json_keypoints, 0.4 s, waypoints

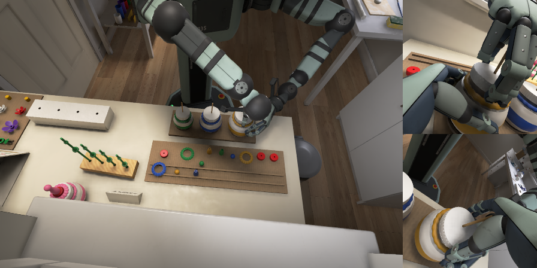R 467 44 864, 0 -1 -100, -82 57 -1, 75, tips 12 -4 105, 20 84 105, 5 84 105, -8 34 55. L 470 49 818, -16 -94 -31, -98 17 -1, 81, tips 13 13 102, 18 -85 106, 4 -86 105, -10 -86 103. Base. Camera 817 -226 1478, -45 14 -88, 25 97 2
{"right": {"points": [466.7, 45.0, 984.0, 506.0, 16.9, 864.2, 427.4, 71.0, 863.7], "thumb": [12.1, -4.0, 105.0], "index": [19.6, 83.9, 105.4], "middle": [5.1, 84.2, 105.1], "ring": [-8.0, 34.1, 55.4]}, "left": {"points": [489.6, 161.8, 855.2, 420.8, 58.2, 816.8, 519.9, 40.8, 818.2], "thumb": [12.6, 13.5, 102.0], "index": [17.6, -84.9, 105.6], "middle": [3.7, -85.5, 105.4], "ring": [-9.7, -86.1, 102.9]}, "base": [0.0, 0.0, 0.000]}

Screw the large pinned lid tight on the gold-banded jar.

{"right": {"points": [465.1, 40.7, 982.9, 504.6, 11.8, 863.2, 425.6, 67.0, 862.6], "thumb": [12.3, -5.4, 104.7], "index": [20.0, 84.6, 105.5], "middle": [5.0, 84.5, 105.1], "ring": [-8.4, 34.3, 54.9]}, "left": {"points": [489.5, 161.8, 854.4, 425.3, 57.4, 816.1, 515.3, 41.6, 817.3], "thumb": [13.1, -36.6, 103.0], "index": [16.5, -60.8, 108.3], "middle": [3.3, -72.3, 105.3], "ring": [-9.1, -80.8, 103.7]}}
